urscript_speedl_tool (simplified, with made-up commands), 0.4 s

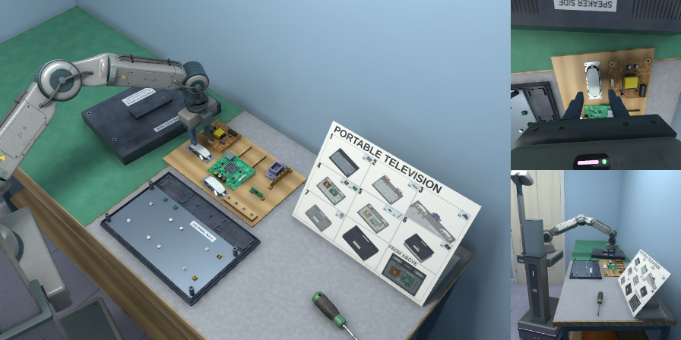R -173 1203 1199, 0 100 0, 68 0 73, 46. Base. Camera 1286, -1 75 66, 100 1 0

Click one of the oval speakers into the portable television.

speedl(in_tool([-0.002, 0.002, 0.001, 0.02, 0.02, 0.00]), a=5)
rq_move(149)
set_base([0.000, 0.000, 0.000])
